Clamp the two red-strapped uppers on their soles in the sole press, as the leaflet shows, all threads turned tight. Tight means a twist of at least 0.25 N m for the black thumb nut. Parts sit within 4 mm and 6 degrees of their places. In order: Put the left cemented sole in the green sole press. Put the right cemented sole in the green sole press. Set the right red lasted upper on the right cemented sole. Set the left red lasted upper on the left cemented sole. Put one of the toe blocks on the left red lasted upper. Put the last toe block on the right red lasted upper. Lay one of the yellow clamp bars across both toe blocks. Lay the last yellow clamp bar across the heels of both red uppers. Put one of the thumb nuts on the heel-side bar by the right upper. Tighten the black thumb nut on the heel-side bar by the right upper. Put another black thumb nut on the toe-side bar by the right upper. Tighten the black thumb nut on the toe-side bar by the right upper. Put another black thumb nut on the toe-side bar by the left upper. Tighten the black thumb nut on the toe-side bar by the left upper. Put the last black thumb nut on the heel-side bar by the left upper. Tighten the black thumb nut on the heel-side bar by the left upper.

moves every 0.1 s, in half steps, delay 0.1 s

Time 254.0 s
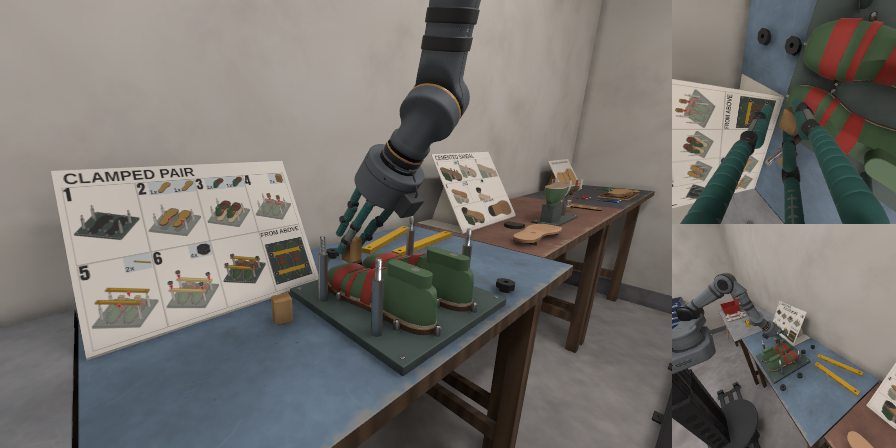C515 R506548399464580547593530520036e536437338

R500518500
R502514501
hold
hold
R501504498499500502525
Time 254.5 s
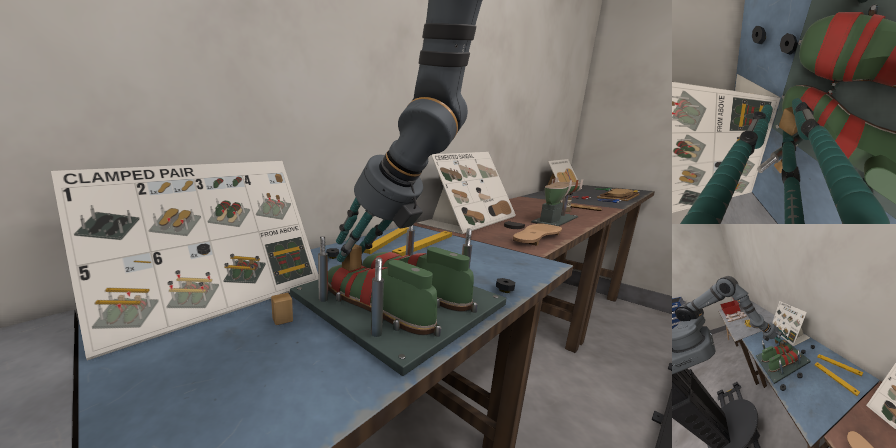C515 R506552399464580548593530520036e536440338

hold
R500502500
hold
hold
hold
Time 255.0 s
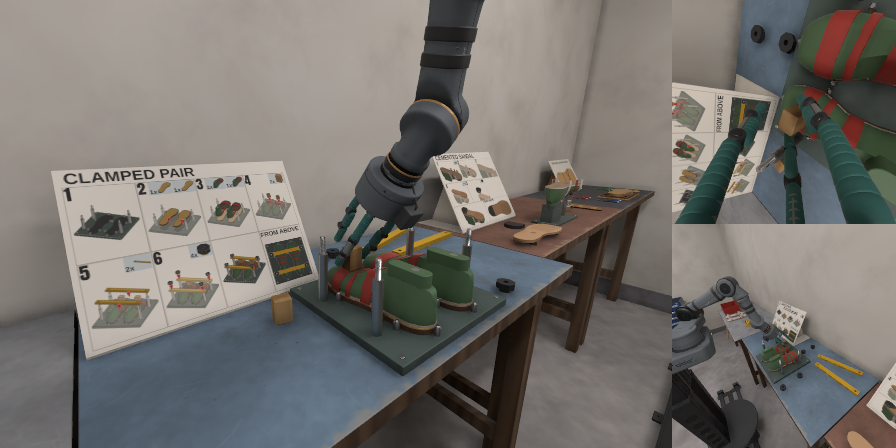C515 R506552399463580547593531520062e536440339

hold
hold
R500482500500500500496
R500462500
R500438500
R497422498500502500500
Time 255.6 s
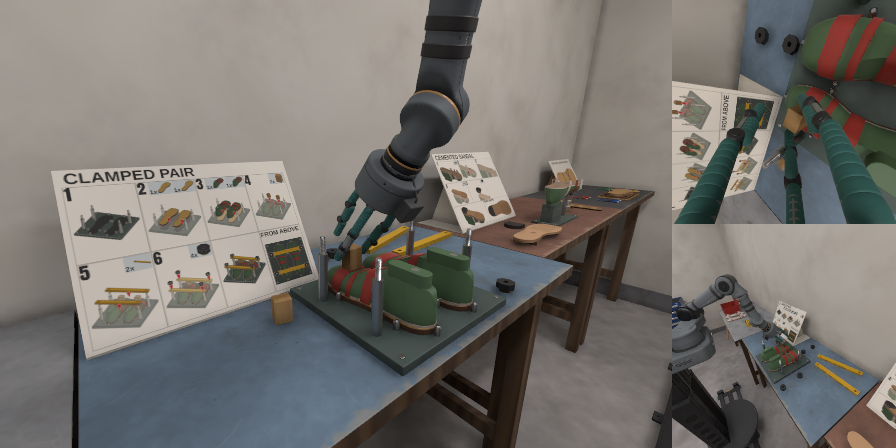C515 R506547399463580547593531520058e536433337

R480420479502504501500
R462430458502508501500
R447456442504514500500
R437482434506516501500
R442502434506514501500
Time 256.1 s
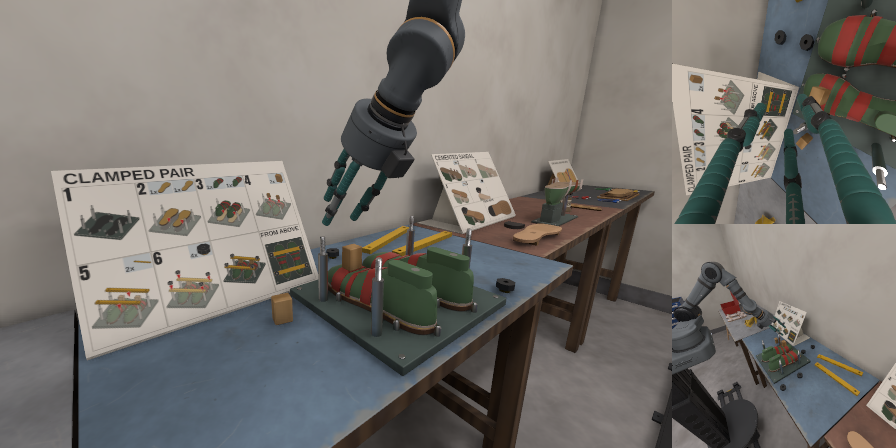C515 R497530389466578553594531513058e531424316

R451512442503512502500e473520441
R456518450503512502500e459508468
R454532453504512500500e442508483
R452556445504512500500
R459574449503512502500e420548505
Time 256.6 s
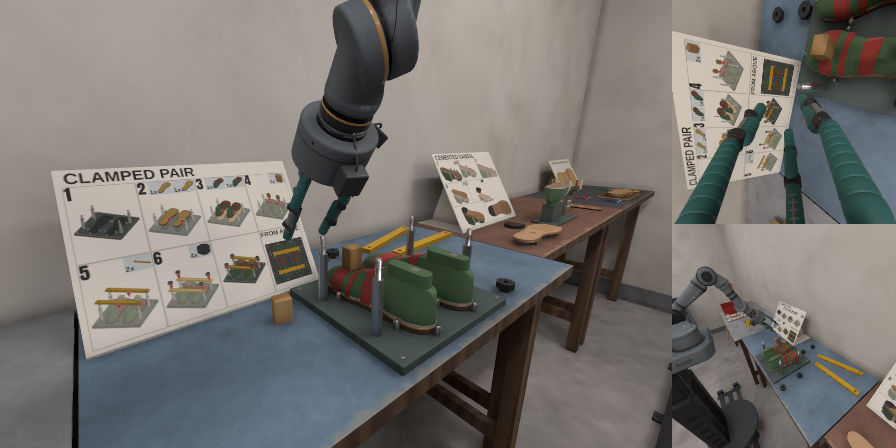C515 R483535374471575559594533504058e518429307

R474582465503508502500e429562520
R487578487502504501500e451560522
R496560495e476552516
R499534497
R501514498
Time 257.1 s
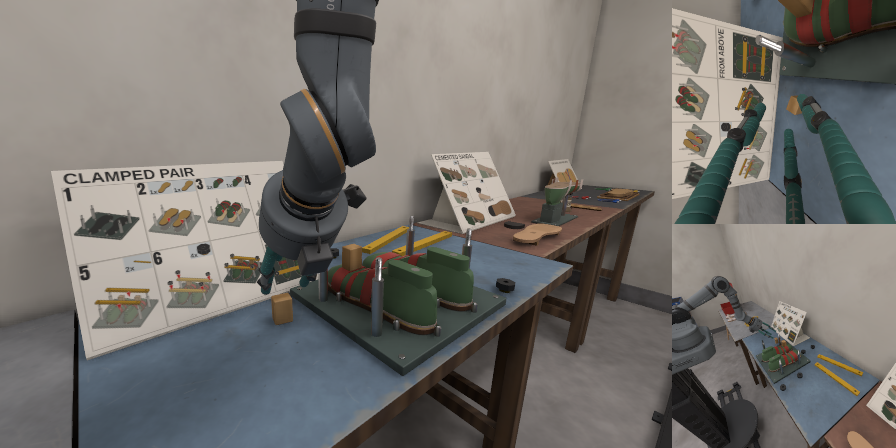C515 R478554368474574562594533500058e507443311

hold
hold
hold
hold
R497510505
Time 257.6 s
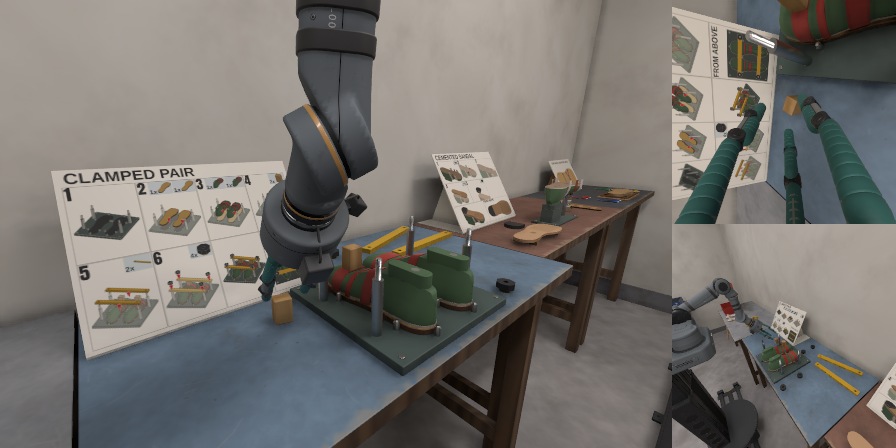C515 R478555368474574562594534500058e507443311

R494522513
R489534522
R488540528
R490538527
R491532523
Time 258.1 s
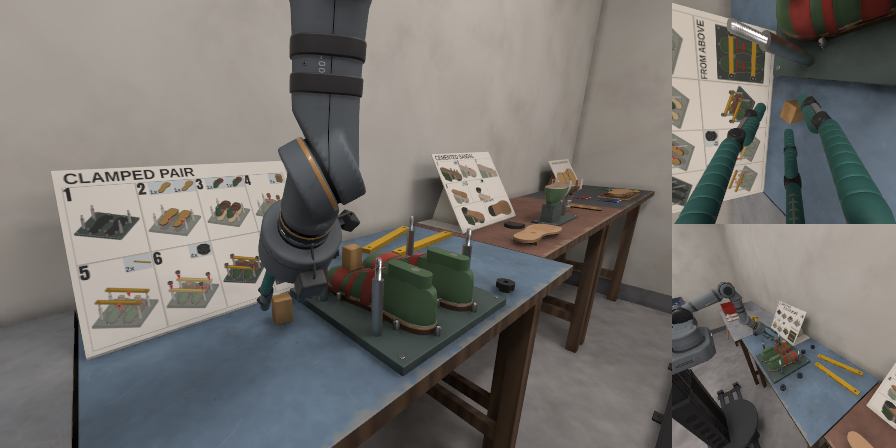C515 R476564374474574562594533500058e504452317

R491524518
R494518513
R497510505
R499502502
hold
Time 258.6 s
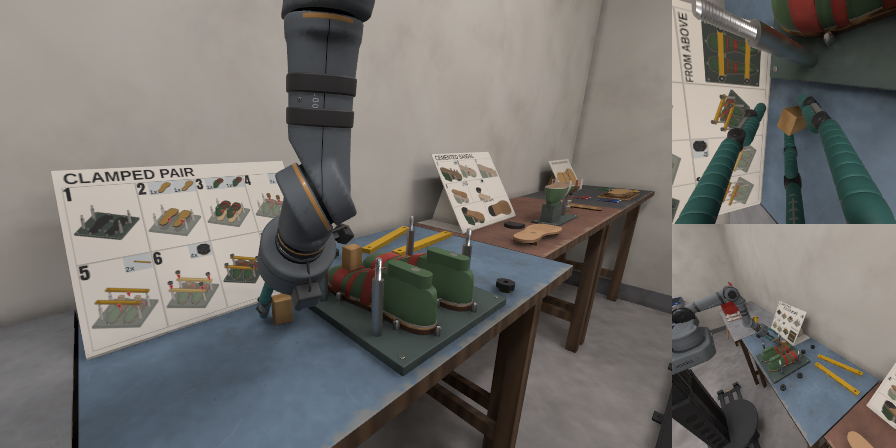C515 R475568377474574562594533500058e503456319

hold
R500500500500500500469
hold
hold
hold
hold
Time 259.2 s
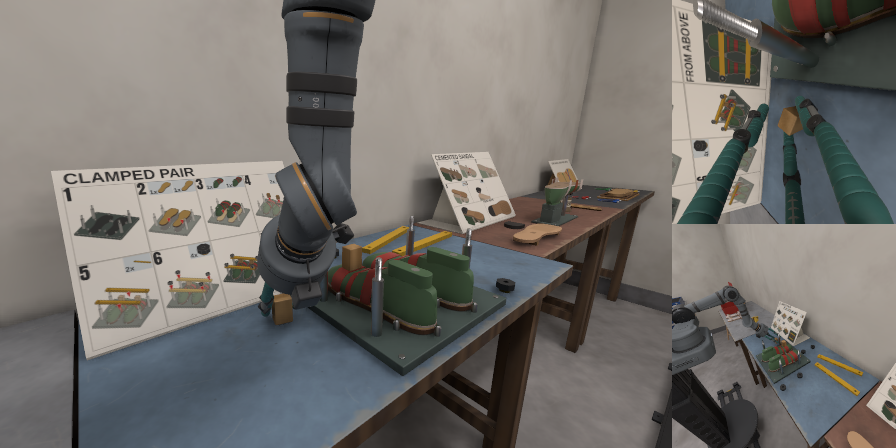C515 R475568377474574562594534500040e503456319

hold
hold
hold
R500496500
R500484500
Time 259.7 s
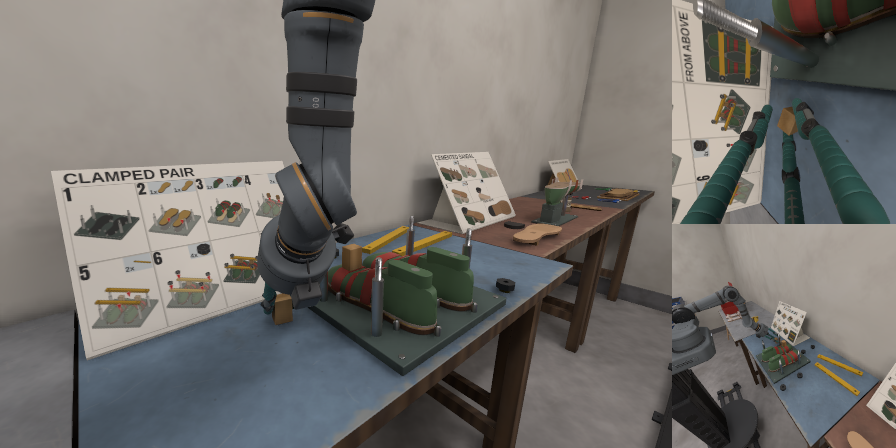C515 R475568377474574562594534500037e503456319

R500466500
R500438500
R500416500e519424477
R502402501e527416472
R503394502
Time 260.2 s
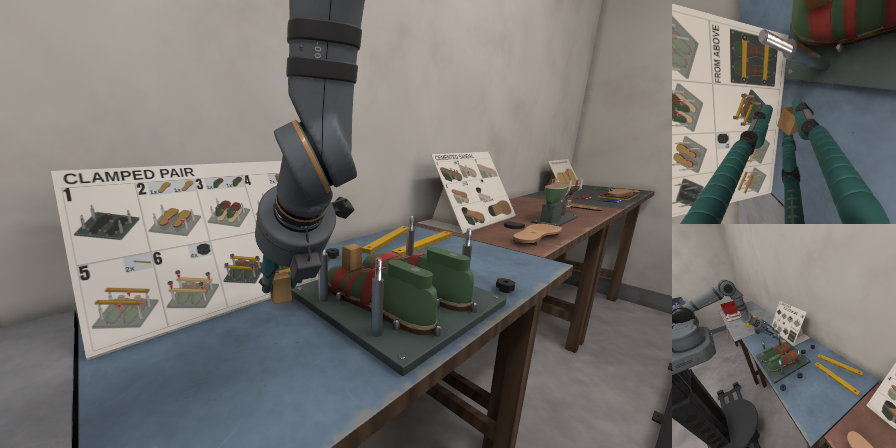C515 R474552377474574562594534500036e507440315

R511396509500500500500
R524404522500498500500
R549426539500494500500
R572448556500490500500
R585470564500488500500e573482538
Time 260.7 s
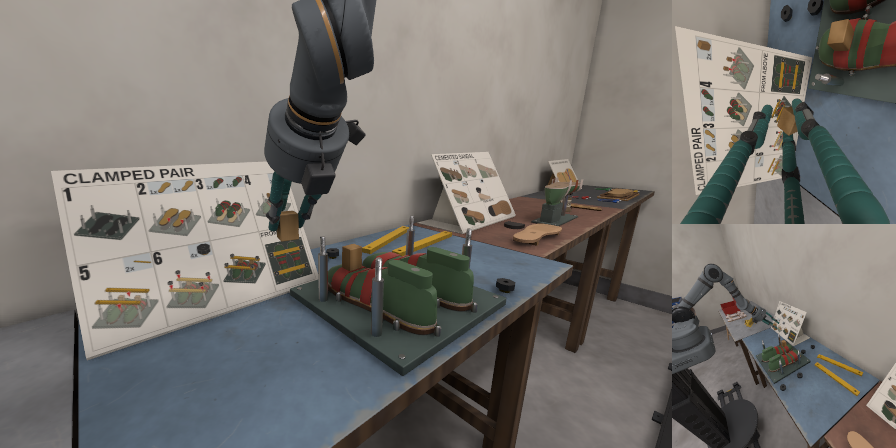C515 R482528382471574561594534503036e520421314

R590484567500488500500e568486549
R590494567500488500500e563492562
R589504566498488499500
R587516565499486502500
R585524561499486502500
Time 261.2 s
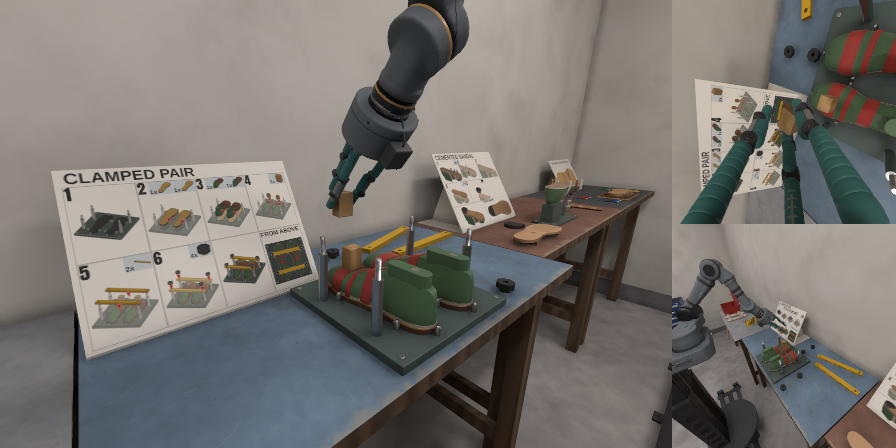C515 R506525400465574558593533514036e538420331

R581538559500488500500
R576550556500488500500
R562562545502492501500
R544568532502494501500
R525558517
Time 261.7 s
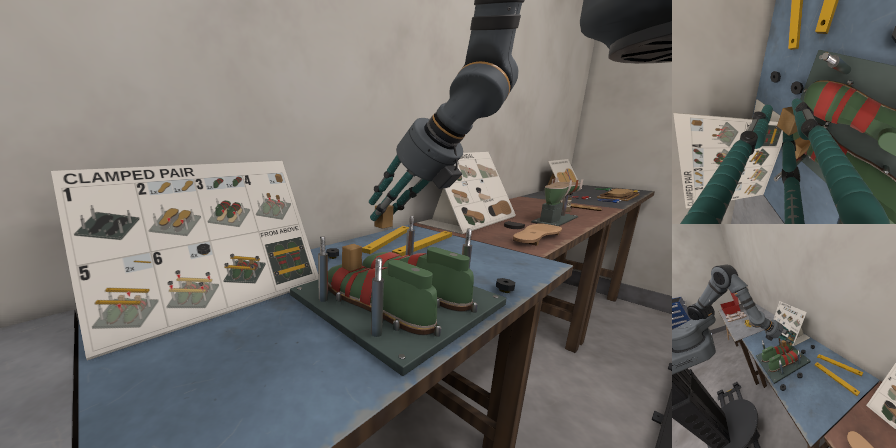C515 R526538415459574553591534523036e553432352

R509542505
R502522501
hold
hold
hold
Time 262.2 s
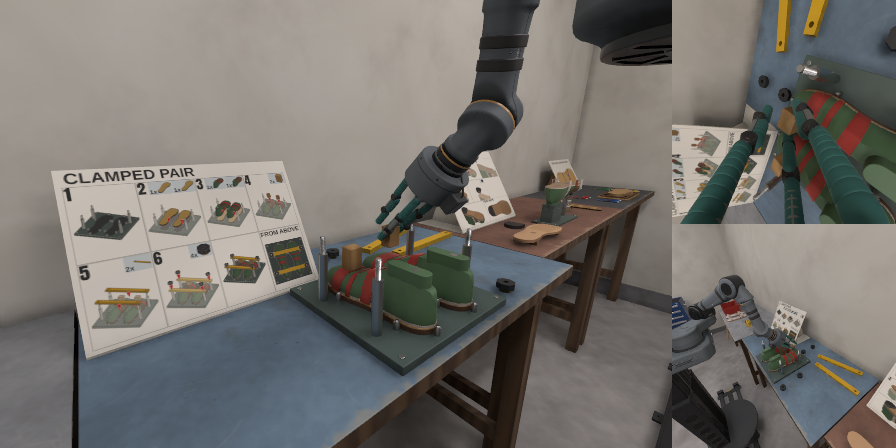C515 R528546416459574554591534524036e554437354

hold
R500508500
R500518500
R500522500
R500522500
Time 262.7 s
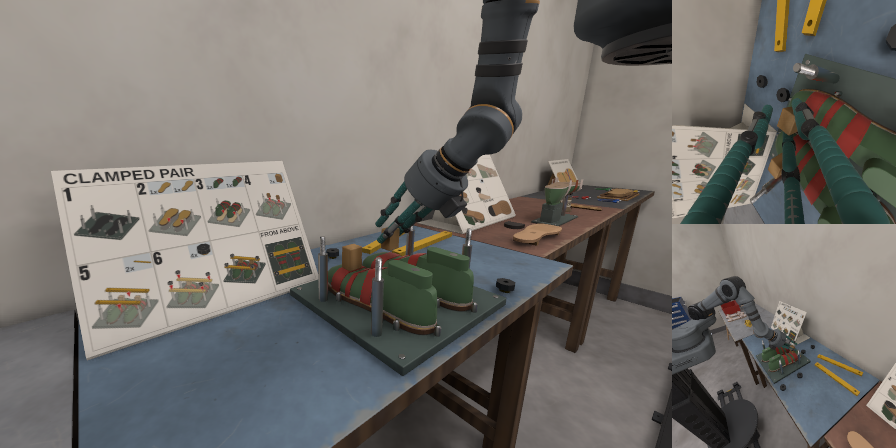C515 R528549416459574553591534524036e555440355

R500518500
R500512500
R500506500
hold
hold
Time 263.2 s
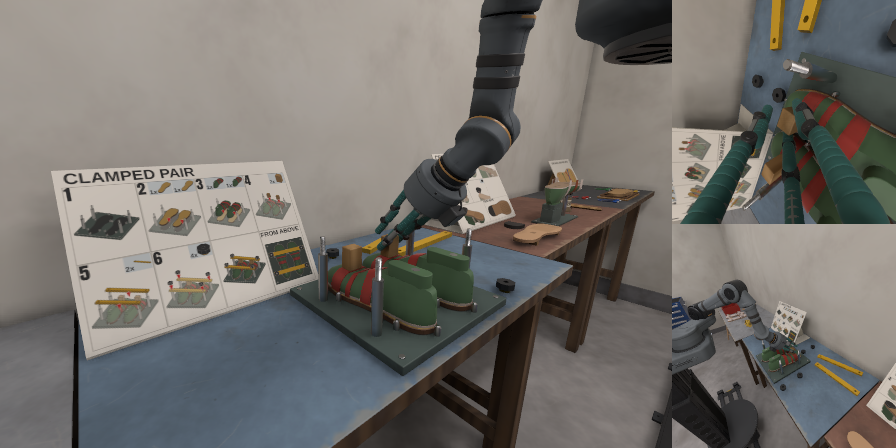C515 R528552416459574554591534524036e555442356

R500502500500500500525
hold
hold
hold
hold
hold
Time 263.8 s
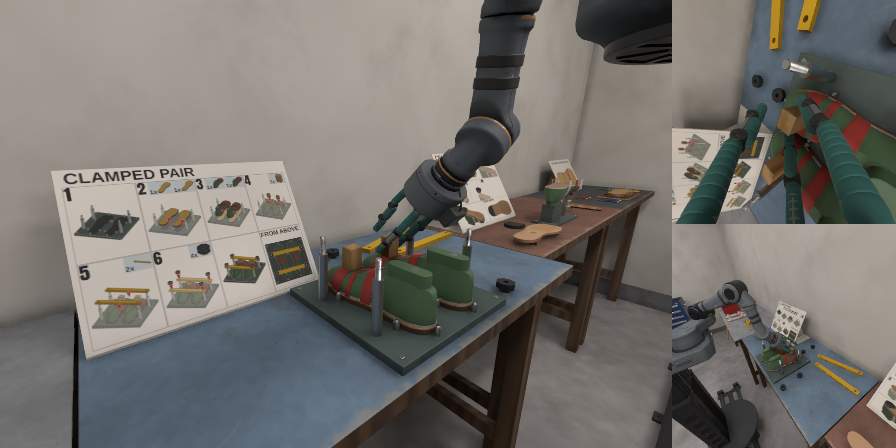C515 R528552416459574554591534524062e555443356

hold
hold
R500484500
R500464500498502499500
R500440504497506498500
R496426510495512497500
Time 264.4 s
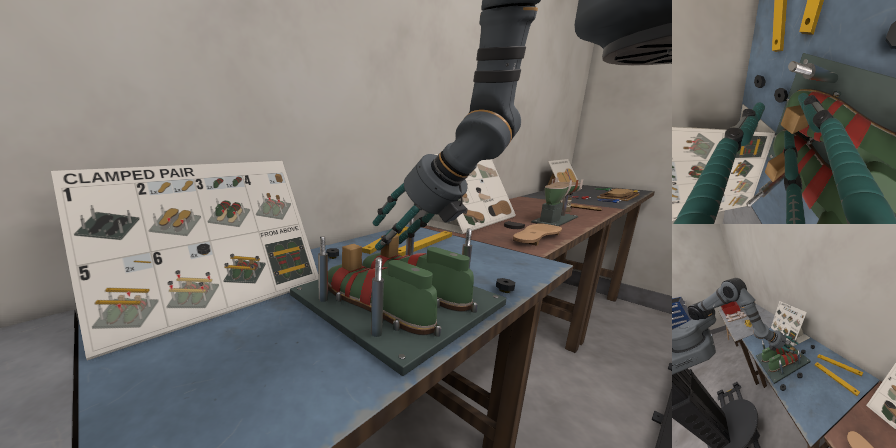C515 R528547416460574554592534522062e553436354

R493432526486530492500
R489446540475550487500
R488464551475568487500
R489480556481582486500
R488500551492588486500e406544508
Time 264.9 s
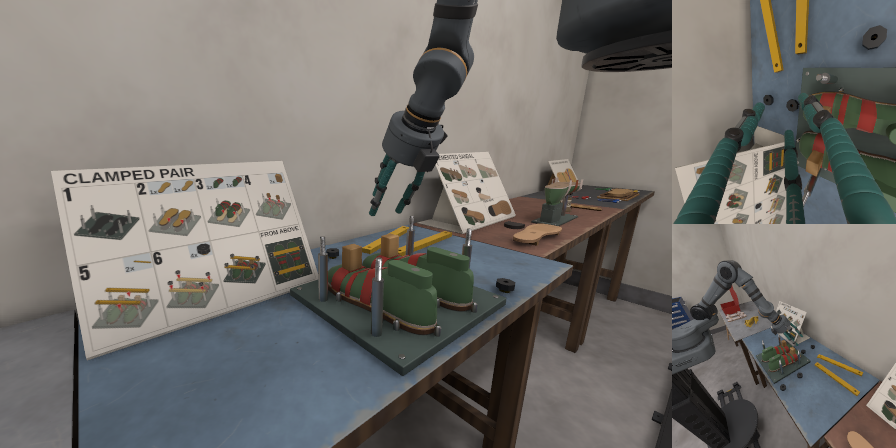C515 R527533426490585551594525476062e535423352

R486514550501590487500e407584514
R486532550515590488500e409616522
R484556544525588490500
R490572539530576493500
R493580526528556496500
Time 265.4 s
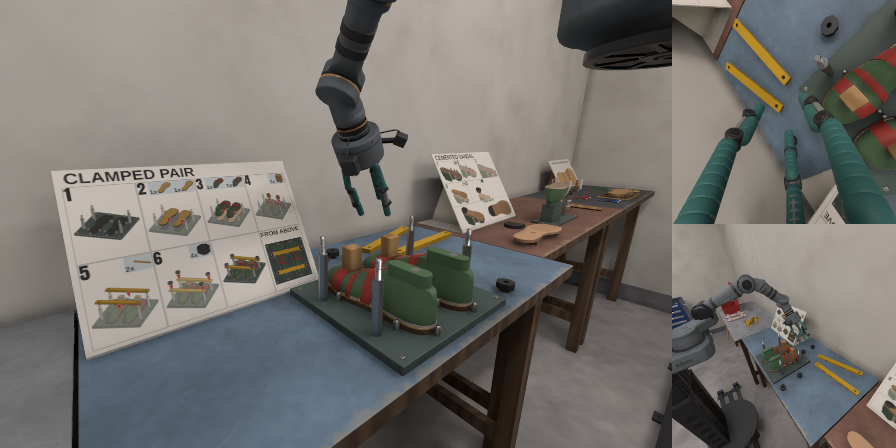C515 R523541438539581545549523416062e513453361

R498576515520534498500
R500558507510514499500
R501536503504504500500
R497516501
hold
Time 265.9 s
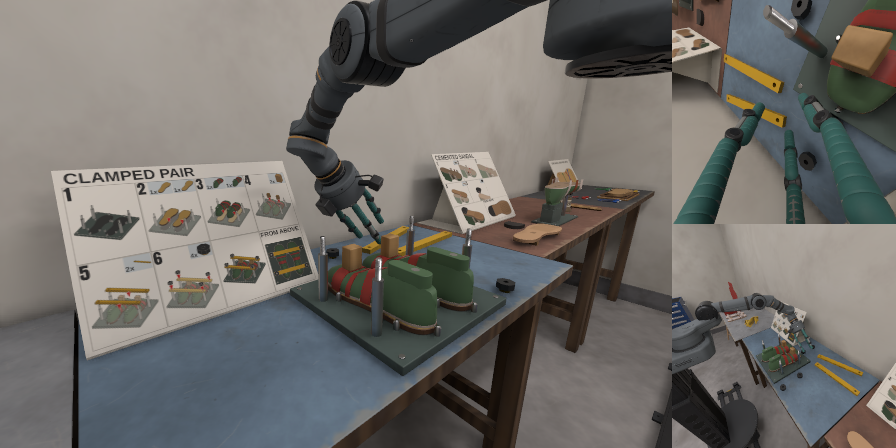C515 R523556441550575543529533410062e510471364

hold
hold
B500497500
B500488500
B500474500
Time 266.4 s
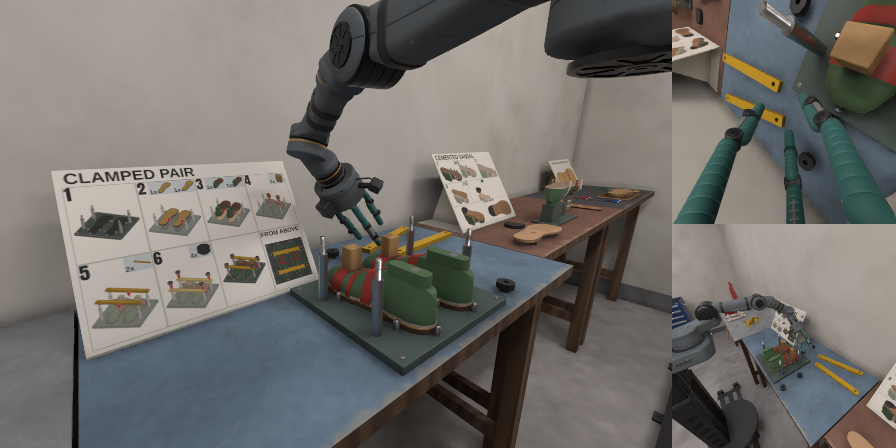C515 R524556442550575544529533410061e511471365

R505502503500500500500 B500460500
B501450500
B501443500
B500440500
B500441500
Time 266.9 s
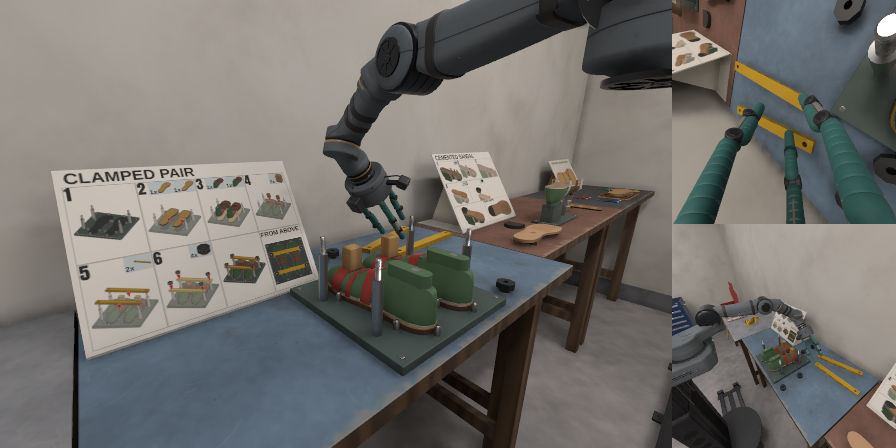C515 R546556459550575544529533410062e533471382

B500446500
B500455500
B501466500
B501480500
hold
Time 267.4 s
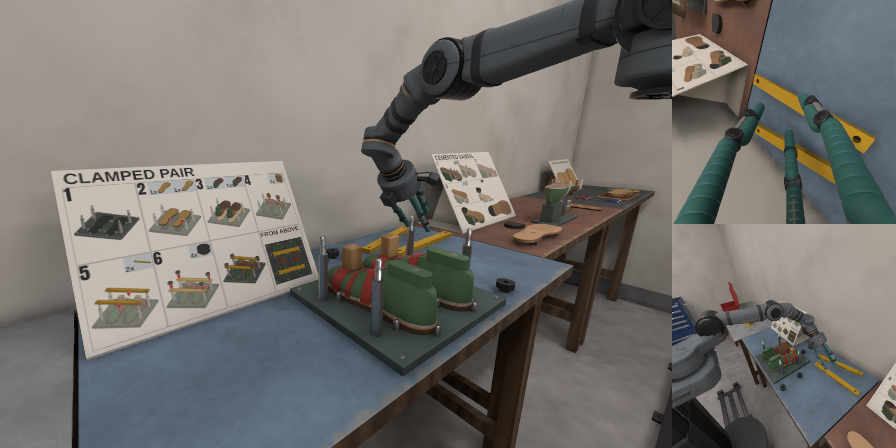C515 R564556474549575544529533410062e550471396

hold
hold
hold
hold
R503500502
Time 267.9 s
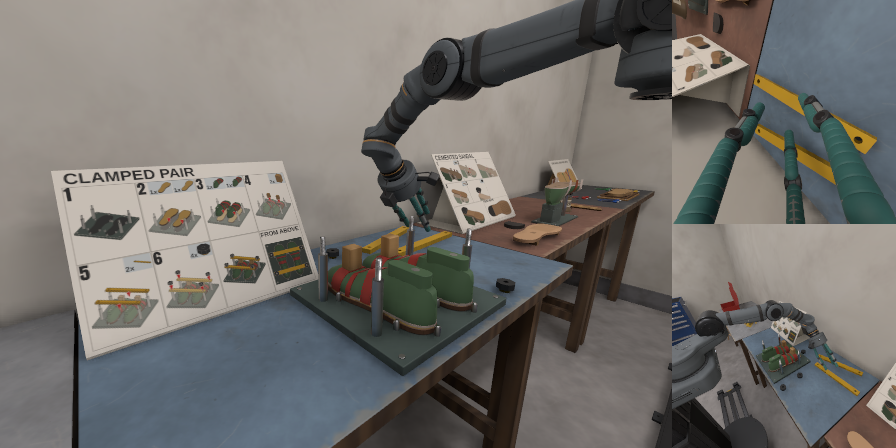C515 R563556473550575544529533410061e550471396

hold
hold
hold
R503510502
R506520501
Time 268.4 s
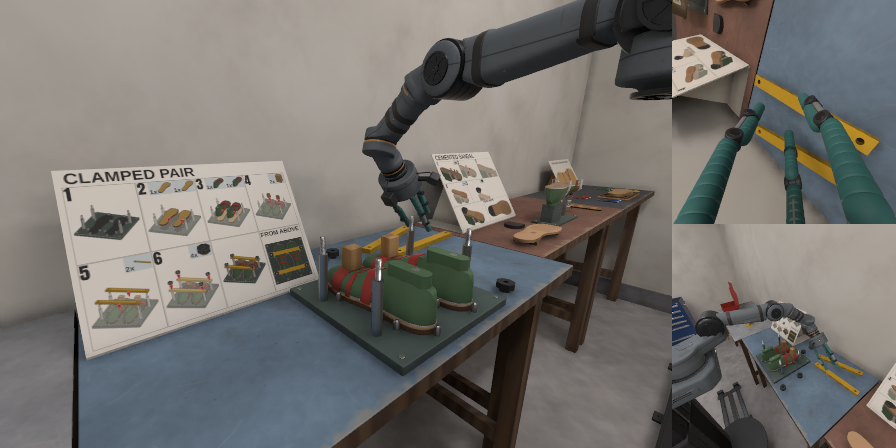C515 R563557473550575544529533410062e550471396

R506524501
R503522502
hold
R500504500
hold
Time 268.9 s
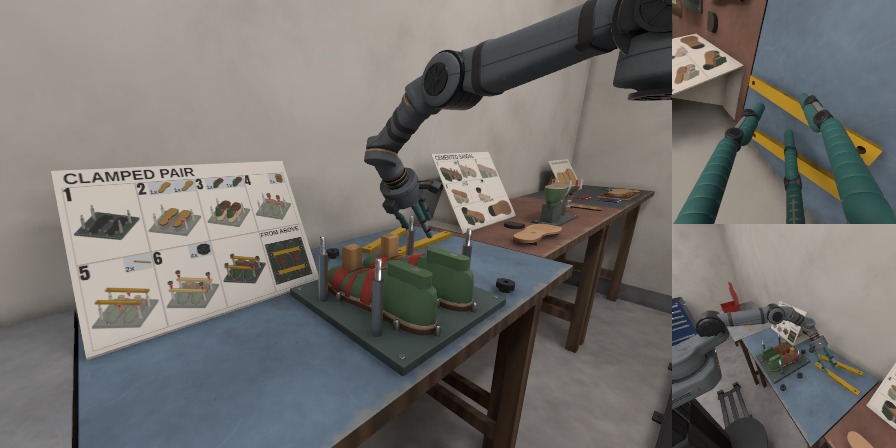C515 R564561473550575544529533410062e551475397

hold
hold
R505512508500500500485
R511526513
R517538518
R520540521
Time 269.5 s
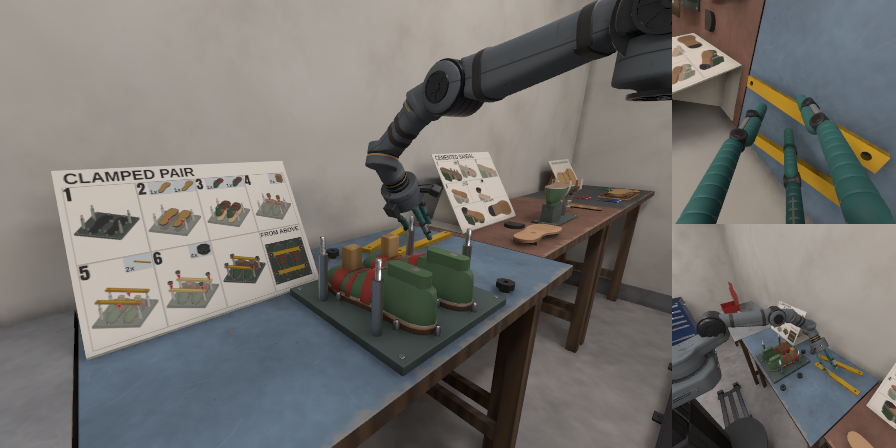C515 R566566476550575544529533410046e553480399

R517532518
R512522512
R504512505
R502504501
hold
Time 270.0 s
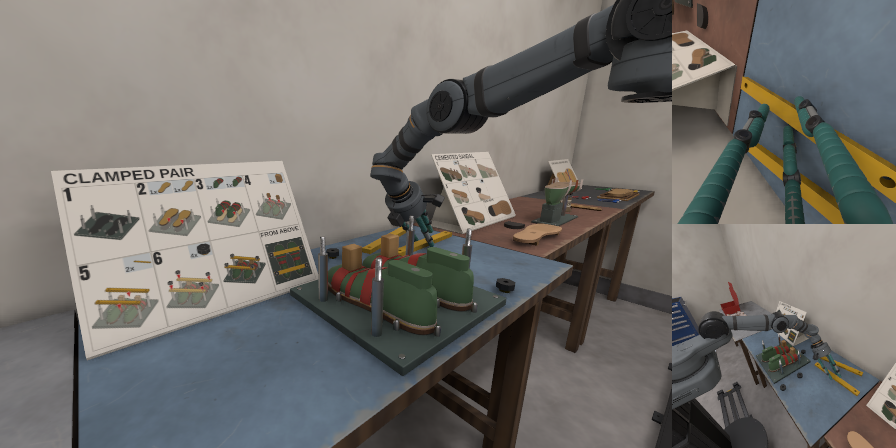C515 R569571478550575544529533410046e555485402

hold
R502504501500500500490
R502504501500500500490
R502504501500500500490
R502502501500500500481
R502500501
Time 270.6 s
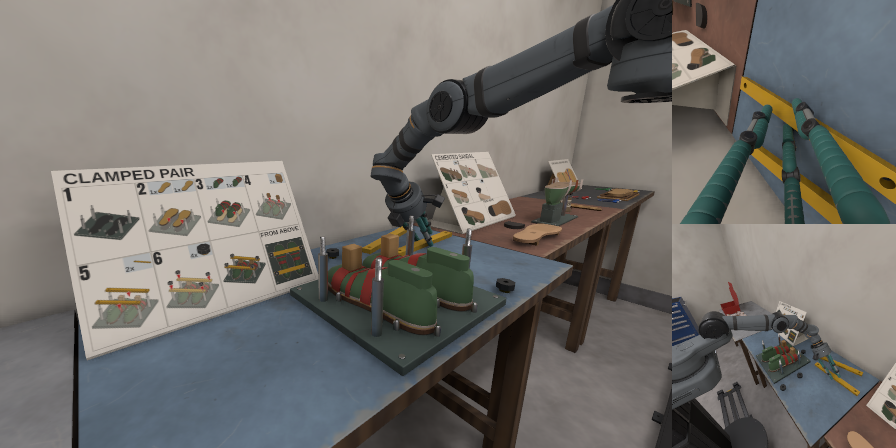C515 R569571479550575544529533410036e556485402

hold
hold
hold
hold
hold
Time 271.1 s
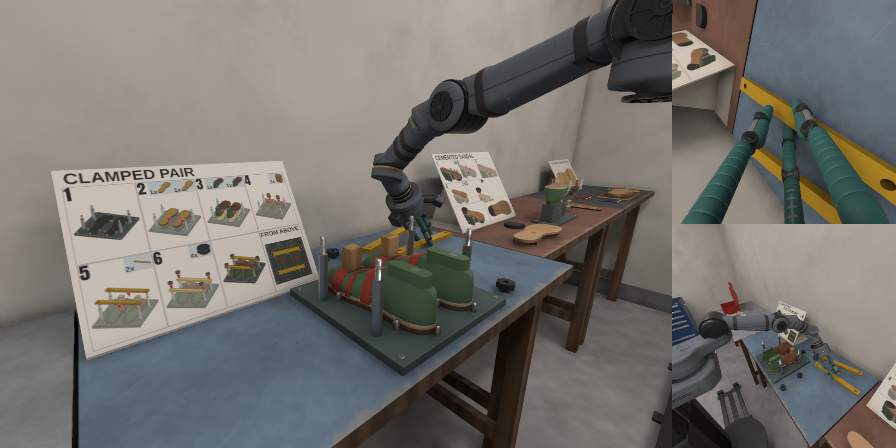C515 R569571479550575544529533410034e556485402

hold
hold
R500490500
R500476500
R497450498
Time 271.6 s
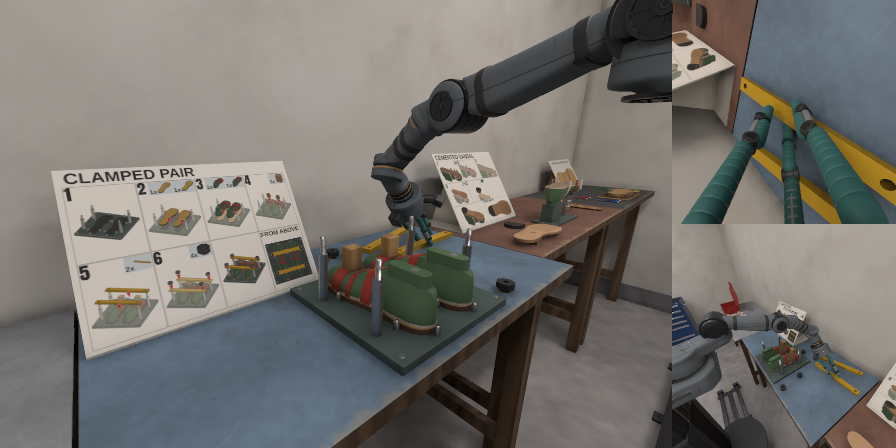C515 R569570479550575544529533410033e555483401

R494424491
R486408480
R479402466e481416465
R468406452e475422452
R459416437499504497500e470432446
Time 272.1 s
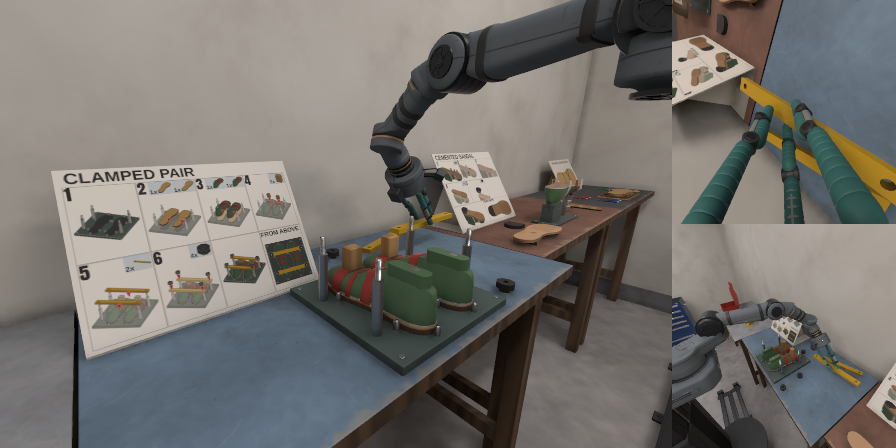C515 R566549474549575544530534411033e551461394

R452430426
R448444421498504499500
R443452416500504500500
R441462412
R440470410499504497500
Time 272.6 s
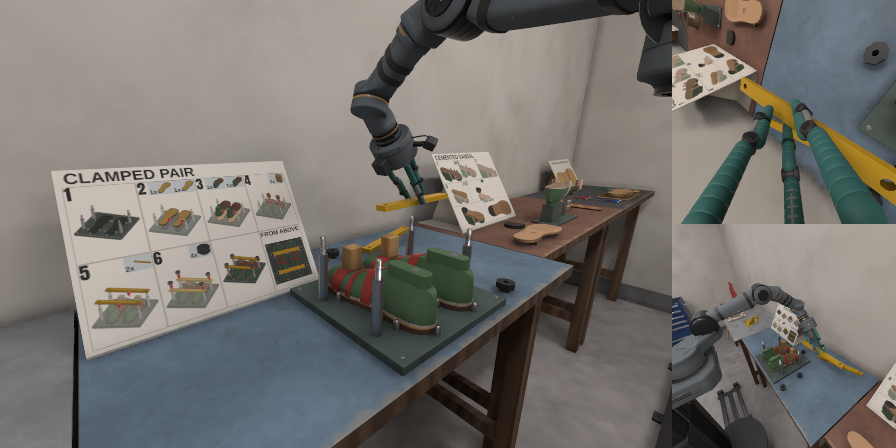C515 R552533453550575543528534410033e542447377

R440478407
R439484409500504500500
R437488407500504500500e462494439
R438494406e462502439
R438500406500502500500e462508439
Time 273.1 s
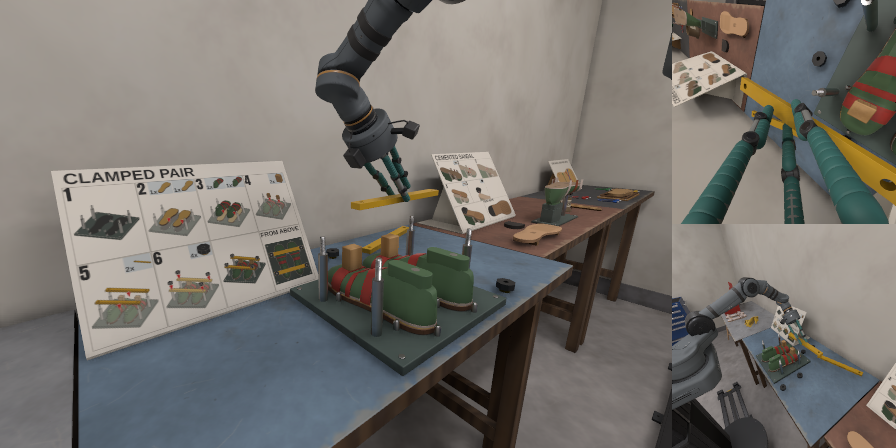C515 R535528429551575542525533409033e532443360

R441506412500502500500
R446508420500502500500
R457512436
R471516456498502499500
R484514476
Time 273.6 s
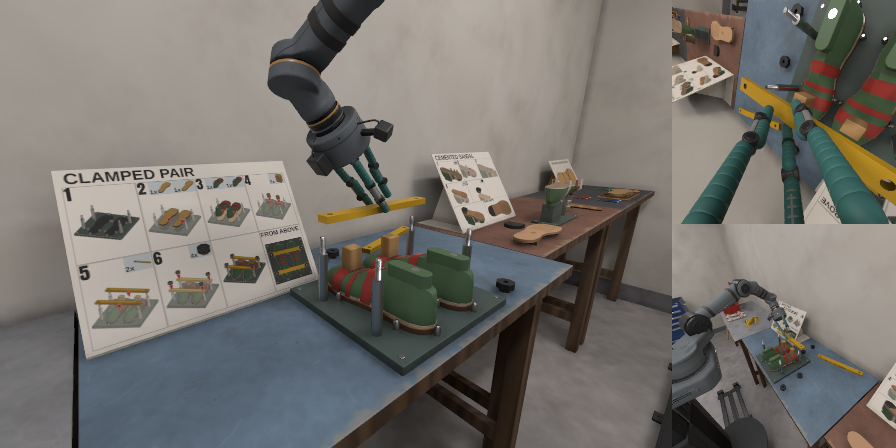C515 R521531408552575541524533409033e524447349

hold
hold
hold
hold
R498498499
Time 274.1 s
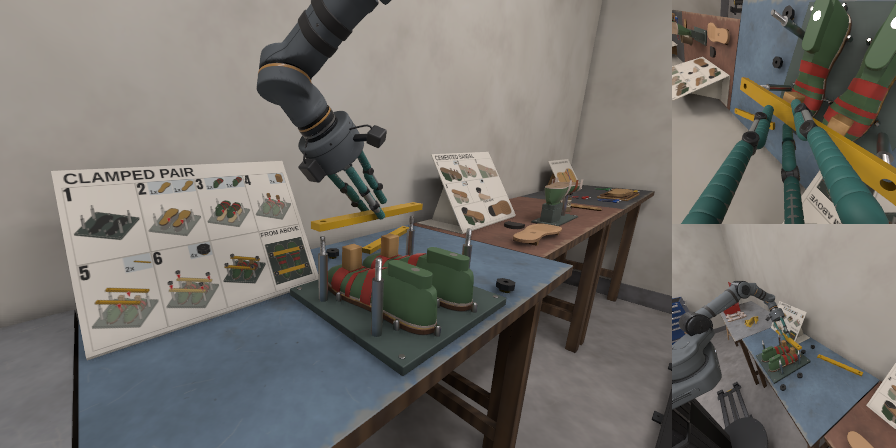C515 R520532406553575540524533408033e524447349

hold
hold
hold
R500506500
R498514499
R498516499
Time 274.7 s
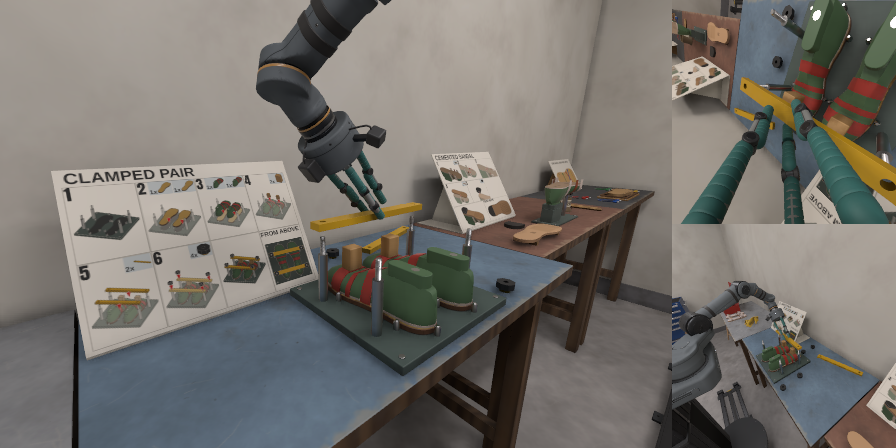C515 R519533406553575540524533408033e523449349

R500512500
R500510500
R500508500
R500508500
R500508500
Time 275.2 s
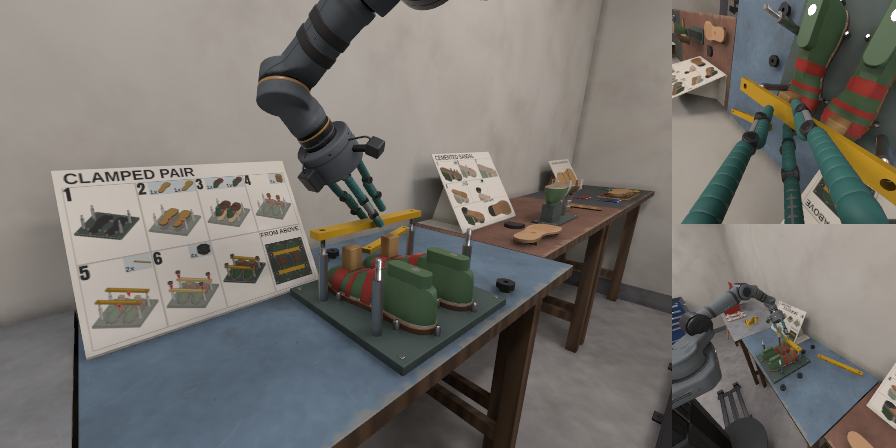C515 R519537406553575540524533409033e523451349

hold
hold
R501498498
hold
R501502498
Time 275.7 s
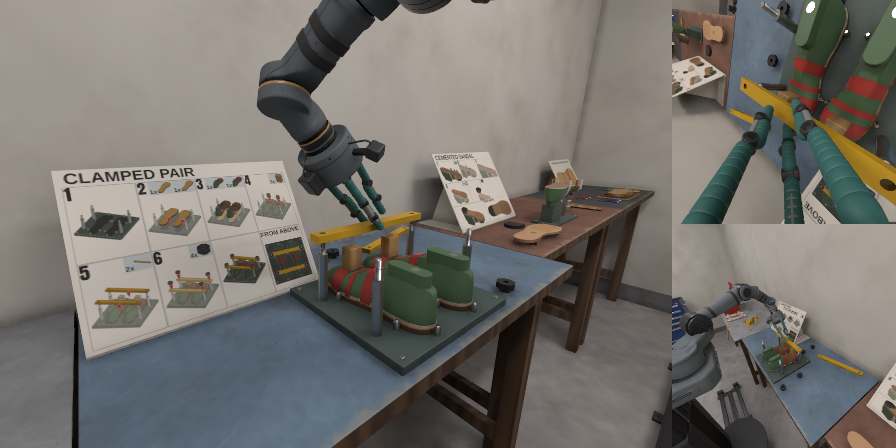C515 R519538406553575540524533409033e523451349

R500514500
R498526499498502499500
R498530499
R500526500
R501514498
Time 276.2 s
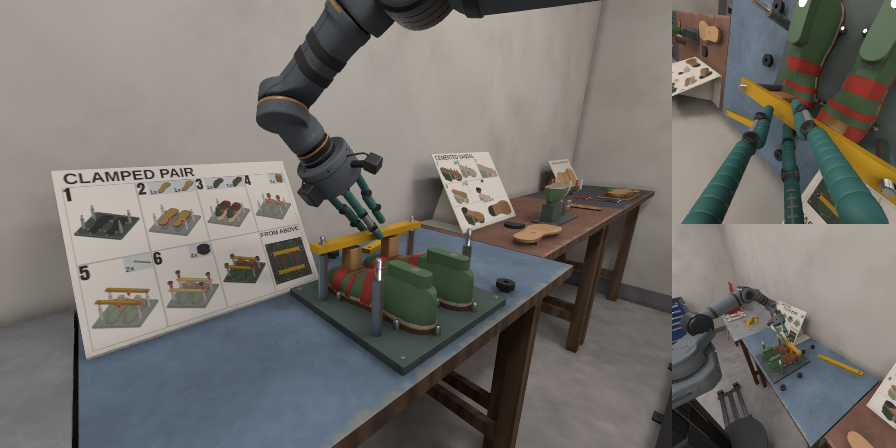C515 R519544406554575539523532408033e521456351

hold
hold
R500500500
R500502500500500500513
hold
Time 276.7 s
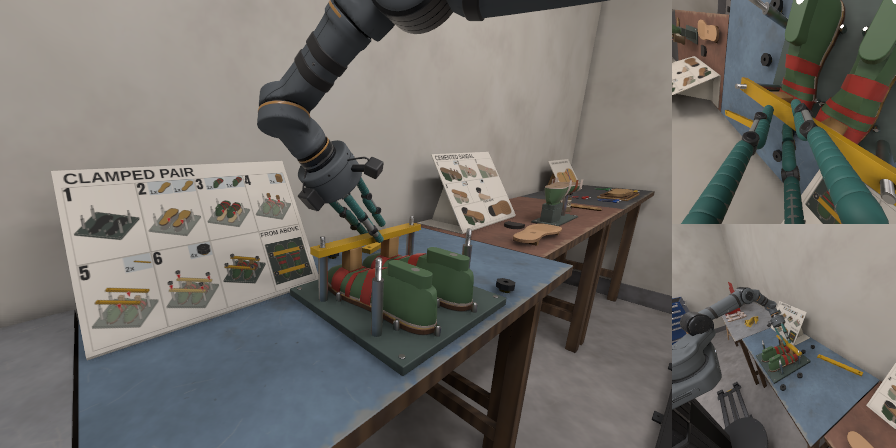C515 R519544406553575540523532408034e521456350

hold
hold
hold
hold
R500482500500500500503
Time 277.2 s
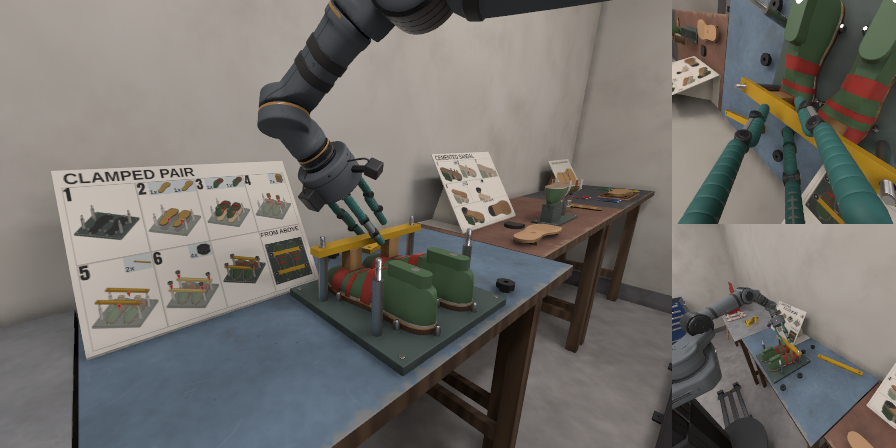C515 R519544406553575540523532408046e521456350

R501464506499498502500
R508452526499494502500
R516448554499490502500
R523458582499484502500e532468532
R528474599501480503500e538478537
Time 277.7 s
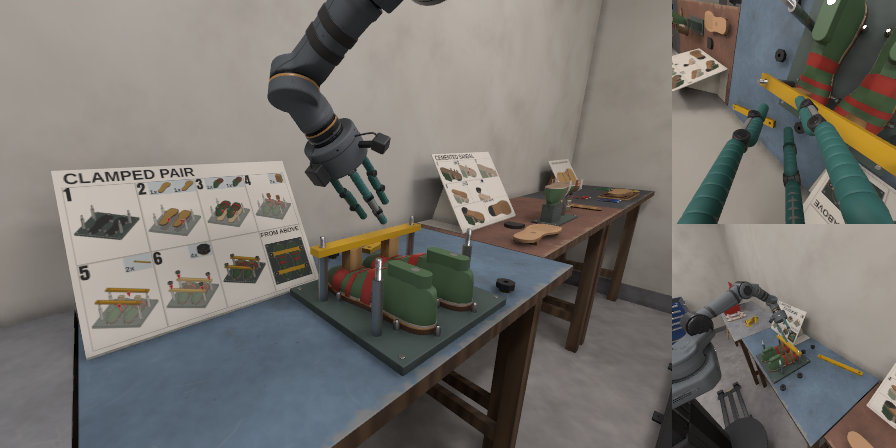C515 R522533417549576543530532410049e527447354

R530486605502478501500e537486544
R530492608502478501500e535494550
R529502609503478502500
R531510610503478502500
R530516608502476504500
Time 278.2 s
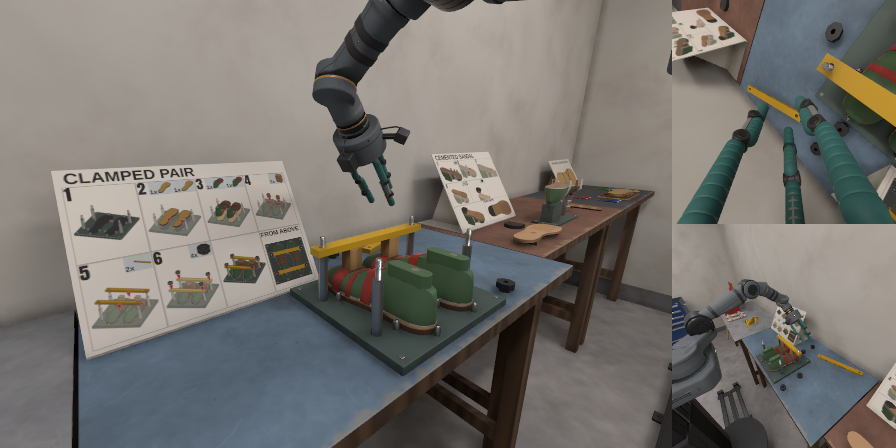C515 R531532446538576553547534418049e536446368

R527522606502476504500
R526532603503478502500
R525544600504478500500
R524558592505480503500
R519570580505482503500
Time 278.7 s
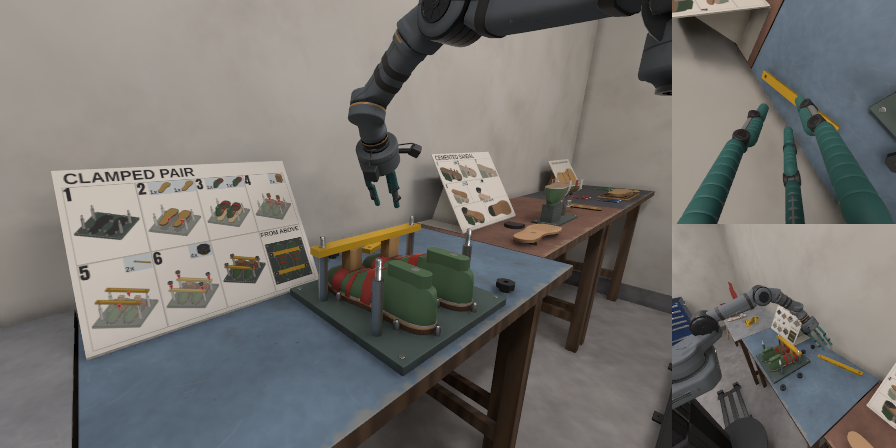C515 R539542473526575561561536430049e546455385

R515578561503486502500
R507582542503490502500
R501568522
R499548506502496501500
R497522501e502528497
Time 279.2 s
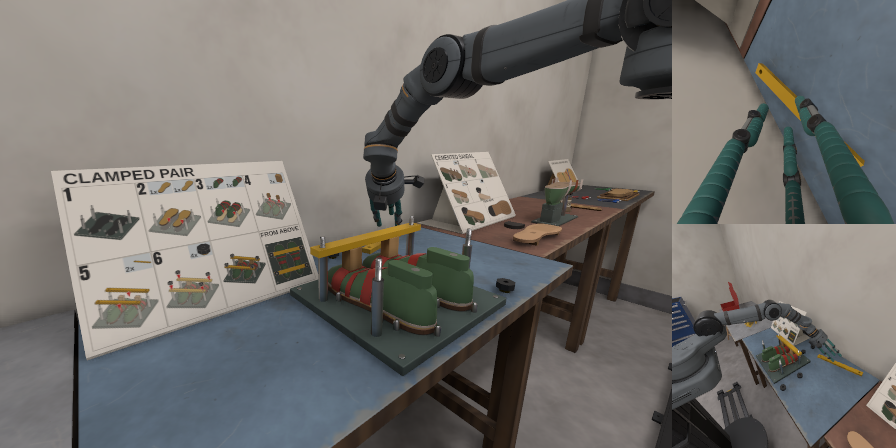C515 R542560483521574564566538435049e549472393

R498508499
hold
hold
hold
hold
R502510508
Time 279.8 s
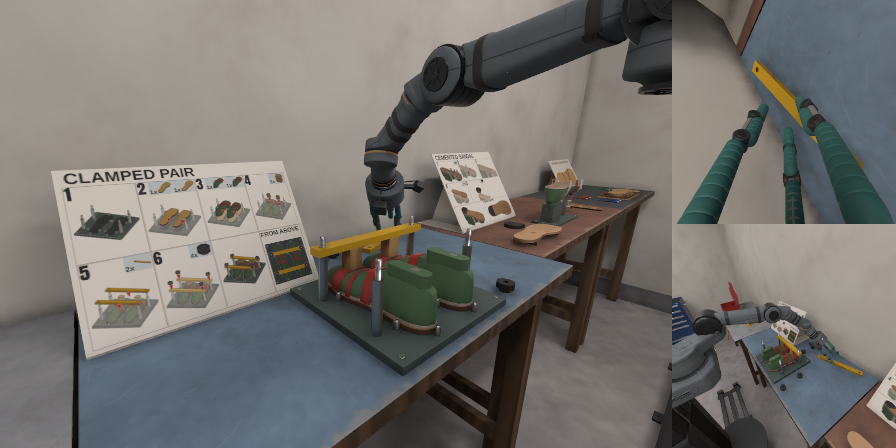C515 R541561483520574564566538436049e549474393

R504524521
R507536530
R509540531
R506534525
R504522517
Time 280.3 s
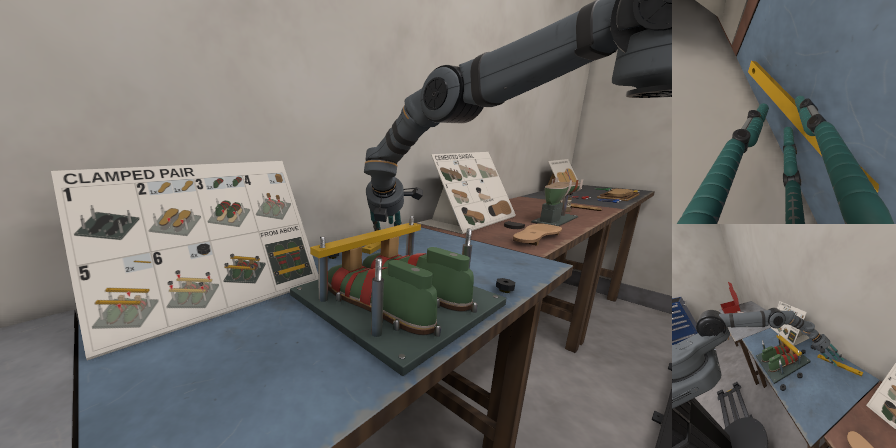C515 R543569489521574564566538435049e552484399

R502510508
R500504504
hold
hold
R501506503500500500473
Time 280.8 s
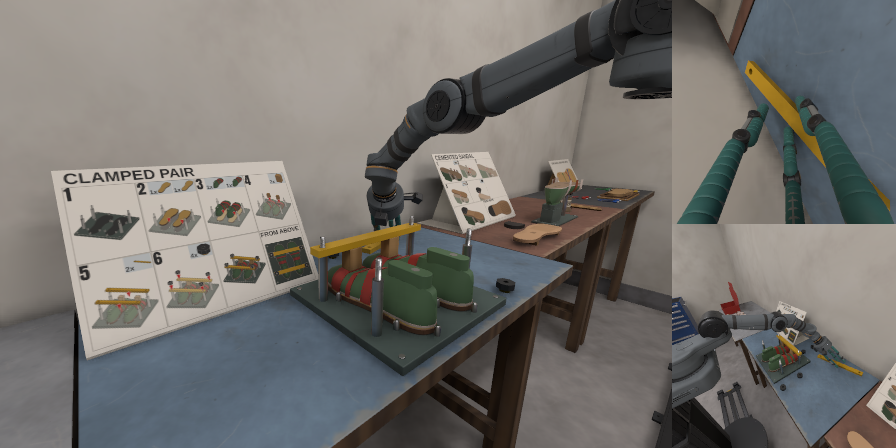C515 R543570491521574564566538435049e553485400

hold
hold
hold
hold
hold
